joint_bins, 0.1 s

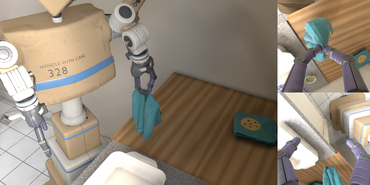R joints 138 37 -120 125 -60 28 15, 330 -218 1085, 4 14 -99, -96 28 0, 106, tips 0 -62 146, 0 61 146. L joints 142 2 -124 98 -70 47 86, 360 169 1131, -1 22 -97, -4 97 22, 0, tips 0 7 147, 0 -9 148. Torso joints 542. Base. Camera 1015 -357 1720, -65 48 -58, 60 80 0

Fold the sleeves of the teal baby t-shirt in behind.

128 128 128 128 128 128 128 215 128 128 128 128 128 128 128 128 128 128 128 128 128 0 128 128 128 128 128 128 128 128 128 128
